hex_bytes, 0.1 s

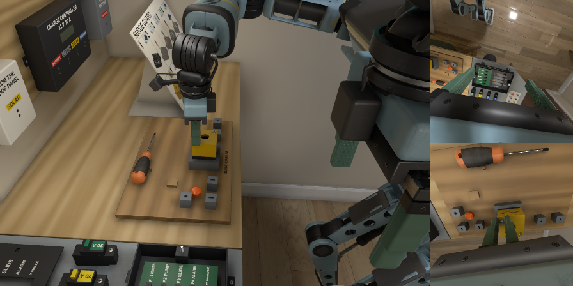R -34 471 620, 0 100 0, -6 0 100, 15. L 142 227 209, 0 100 0, -1 0 -100, 110. Base. Camera 578, 1 62 79, 100 -2 0

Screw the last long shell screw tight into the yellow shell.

8008008008027FFABFF91800800800800800800000800800800
